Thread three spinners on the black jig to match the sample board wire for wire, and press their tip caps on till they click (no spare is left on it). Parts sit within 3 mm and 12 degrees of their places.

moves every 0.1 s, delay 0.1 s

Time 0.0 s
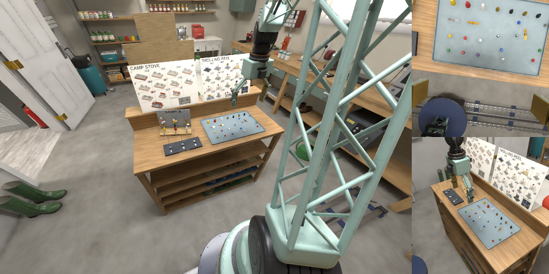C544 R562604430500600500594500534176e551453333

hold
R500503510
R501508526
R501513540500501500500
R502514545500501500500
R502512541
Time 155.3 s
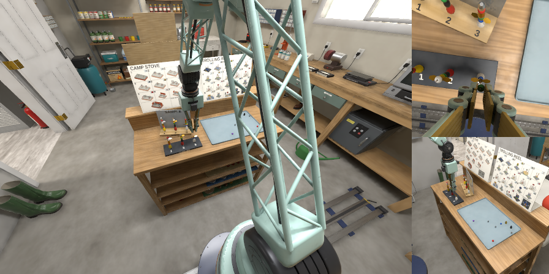C544 R480642420500600500594500533012e508467349

R500535501
R500524500501500501515
R500512500
R500504500
hold
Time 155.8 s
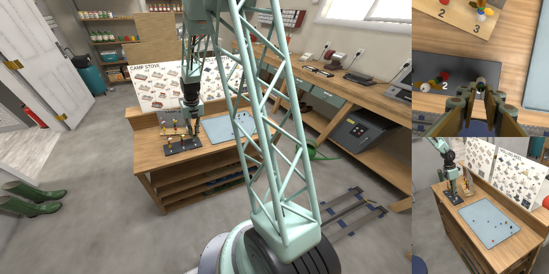C544 R480655419500600499594500533024e505473357

hold
hold
hold
R500483500
R500466500
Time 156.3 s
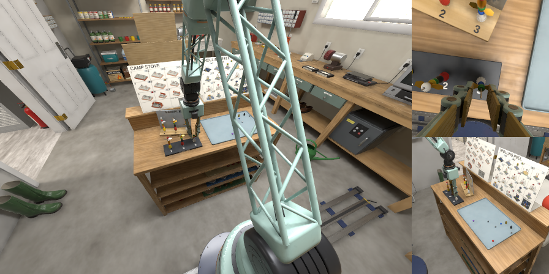C544 R480654419500600500594500533028e505473357

R501457499
R502462503
R508471509
R517480516
R527493526
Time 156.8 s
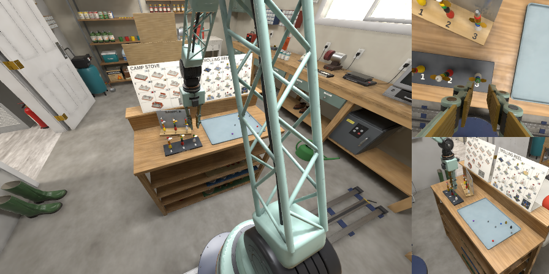C544 R483635422499600501594500533028e511464347

R536501533
R540507536
R540510536
R540512536
R539512536
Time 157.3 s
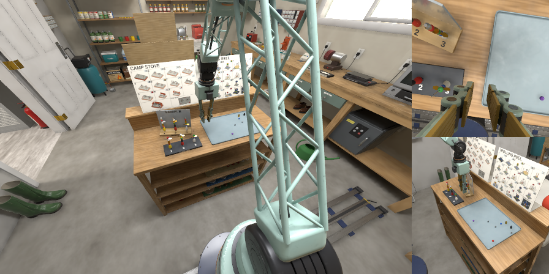C544 R502637440499600499594502533028e521469357

R539512536
R540513536
R540513537502500498500
R540513536
R540513536
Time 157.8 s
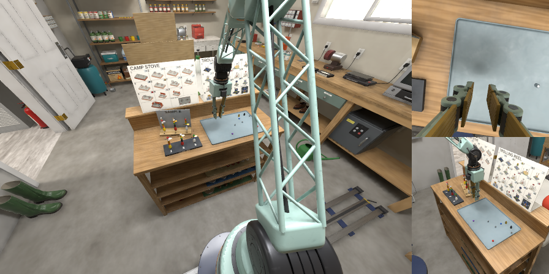C544 R524643459499600498594502534028e532479371

R540513536
R539513536
R539513537
R540513536
R540513536
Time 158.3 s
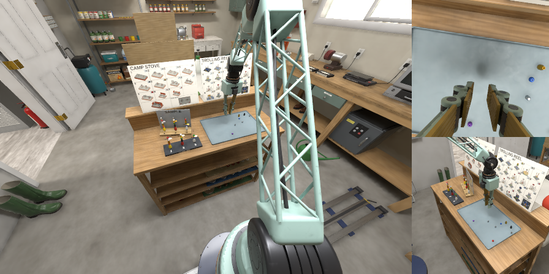C544 R546650479499600498594501533028e544492384

R540513536
R539513536
R537515534
R532518531
R526520524
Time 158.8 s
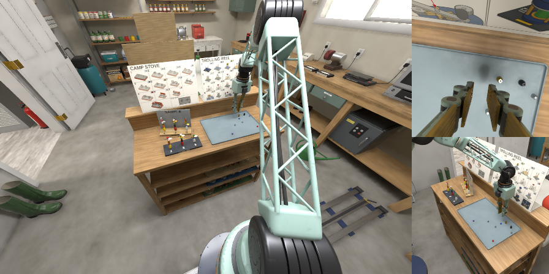C544 R567657497499600498594502533028e556510397

R518521517
R509518509
R503515504
R500508501
hold
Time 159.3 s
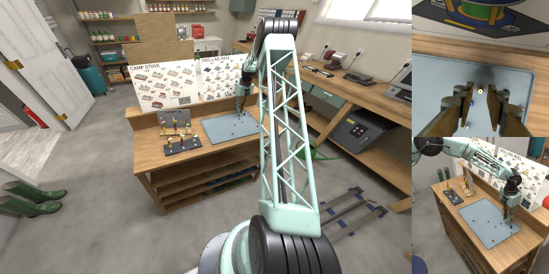C544 R574666503500600499594501533028e561521403

hold
R500500500
R500502500
R500509500
R500516500
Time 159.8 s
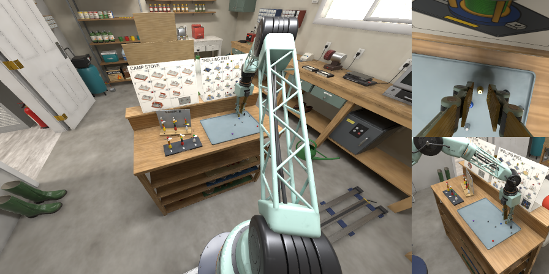C544 R574667503500600500594500533028e561521403

R500517501
R500512500
R500506500
hold
hold
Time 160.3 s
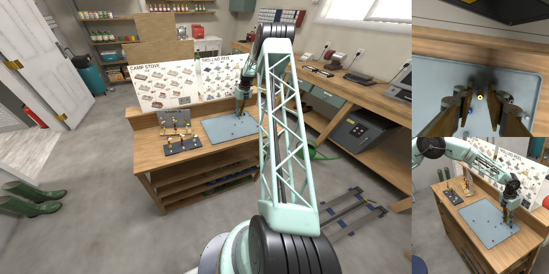C544 R574673503500600500594500533028e561525405

R500500500500500500482
hold
R500500500
hold
hold
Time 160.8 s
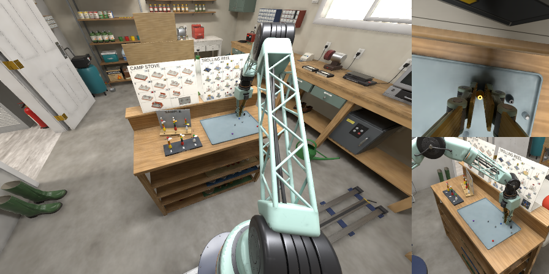C544 R574673503500600500594500533014e561525405

hold
R500500500500500500495
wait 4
R500485500
R499471499
R494465494
R487471489
R476476479
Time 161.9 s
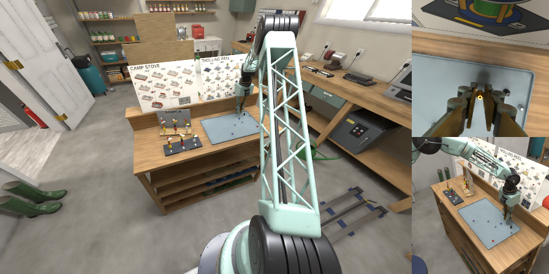C544 R572663503500600501594500533014e560518401

R467479472
R461483467
R460486465
R459487465
R460488465
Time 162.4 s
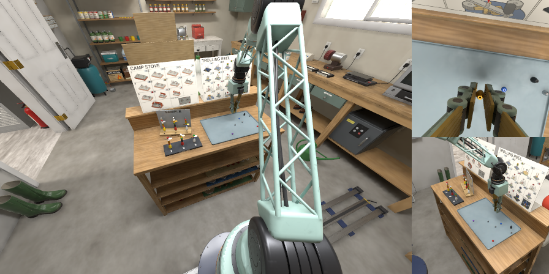C544 R555653487501600502594498533014e550499390

R460488465
R460488465
R460488465
R460488466
R460488465
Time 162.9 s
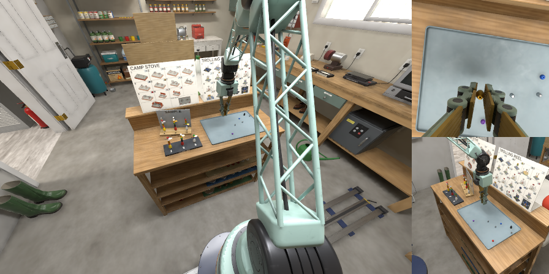C544 R533646469501600502594498533014e537485377

R460488465
R460488466
R460488465
R460488465
R460488466
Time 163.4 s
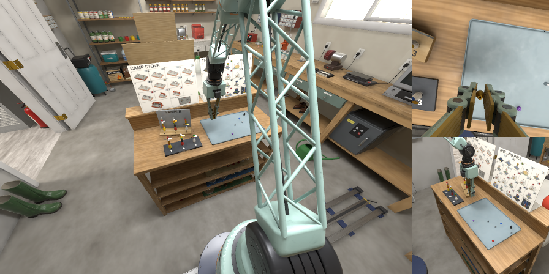C544 R511639449501600502594498533014e525474364

R459490466
R460491466
R462494467
R465497470
R471504475
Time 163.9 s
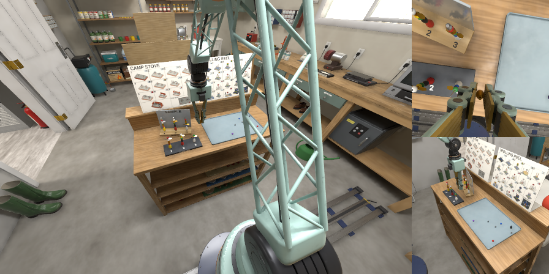C544 R489634431501600502594498533014e514466351

R478509481
R487512490
R494512496
R499508500
R500503500
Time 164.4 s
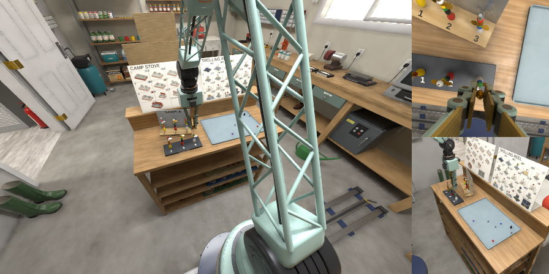C544 R479638422501600500594499533014e508466349

hold
hold
hold
R500501500
R500503500
R500505500
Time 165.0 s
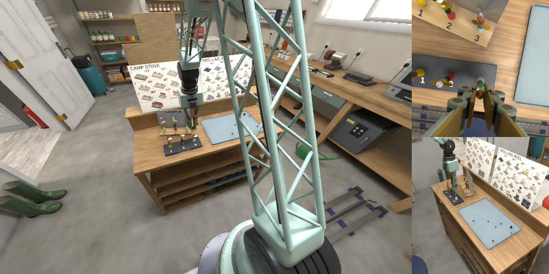C544 R479639422500600500594500533014e508467349

R500505500
R500504500
hold
hold
hold
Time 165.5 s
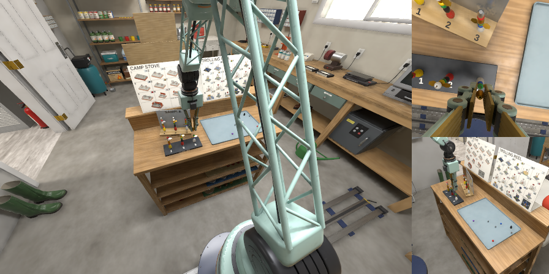C544 R479642422500600500594500533014e508468351

R500512500
R500524500
R500526501
R500518500500500500514
R500509500
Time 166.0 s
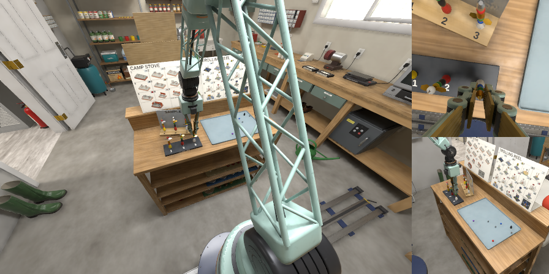C544 R479650422500600499594500533014e506472355

hold
hold
hold
hold
hold
R500484500500500500494
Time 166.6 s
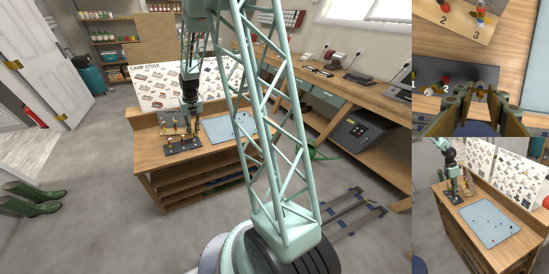C544 R479652422500600500594500533028e505473357

R500469500
R502461500
R505467503500500500500
R515476506
R526485509
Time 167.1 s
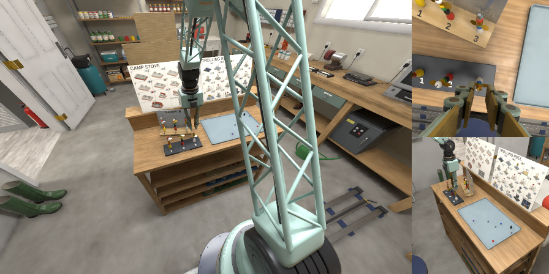C544 R480638423500600500594500533022e509466348

R537497514
R546503517
R549507519
R550509519
R550510518
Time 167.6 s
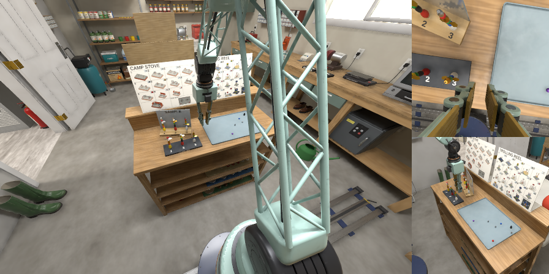C544 R500635430499600499594501534022e521465351

R550511518
R549512518
R549511518
R549511518
R549511518
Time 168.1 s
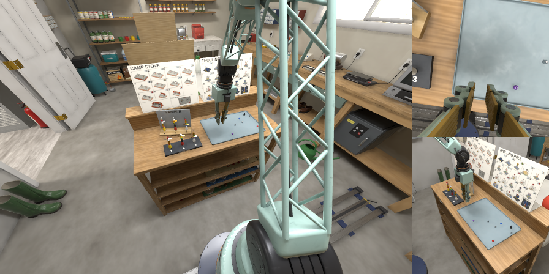C544 R528641440499600499594502533022e535470360

R549512518
R549511518
R550511518
R550511518
R550512518
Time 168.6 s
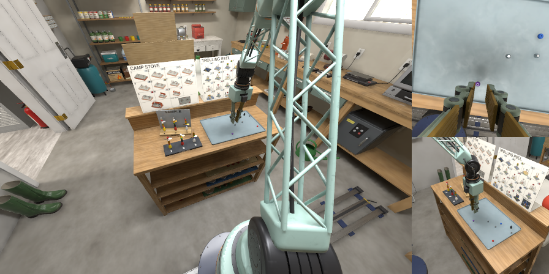C544 R555647449498600499594502534022e551477369

R549512518
R549511518
R549511518
R550512518
R549513518
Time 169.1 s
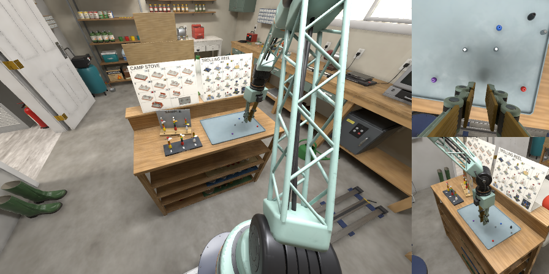C544 R582653459499600499594502533022e566486376

R544516517
R538520514
R527523510
R515524506
R505521503
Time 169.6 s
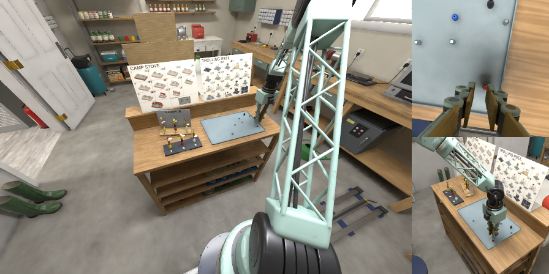C544 R603662466498600499594502533022e580498384

R501515501
R499508500
hold
hold
hold
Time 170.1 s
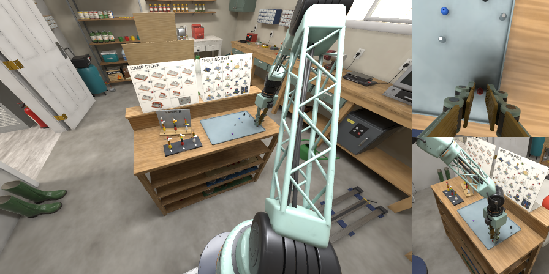C544 R605669467500600500594500533022e581502386

R500507500
R500514500
R500512500500500500487
hold
hold
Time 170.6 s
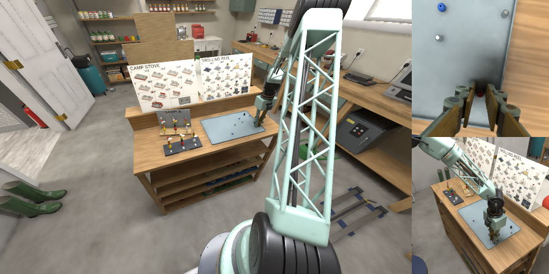C544 R605673467500600500594500533022e581504388

hold
hold
hold
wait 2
R500486500
R499472500
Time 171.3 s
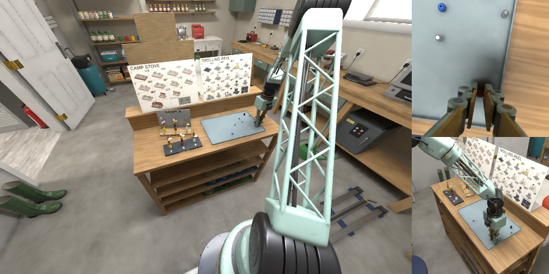C544 R605673467500600500594500533013e581504388

R493466497
R485472495
R471477490
R460480485
R453485482
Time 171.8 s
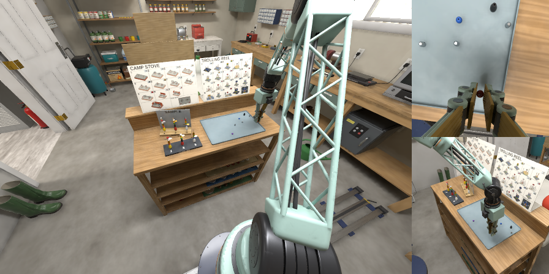C544 R598658465500600501594499533013e575493381

R451487482
R451489482
R451490482
R451489483
R451489482
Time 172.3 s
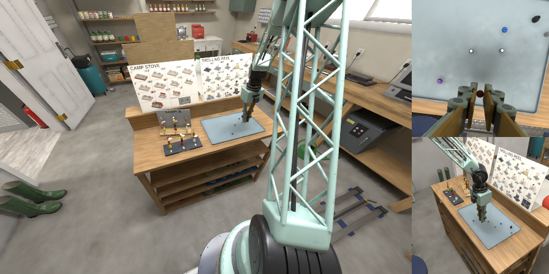C544 R572651455502600501594498533013e559481373

R451489482
R451490482
R451490482
R451489483
R451489483
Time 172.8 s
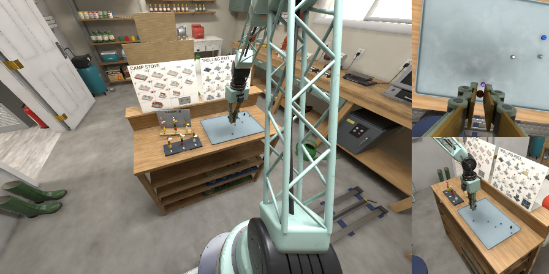C544 R545645445502600501594498533013e543473365

R450490482
R450490483
R450489483
R451489482
R450489482
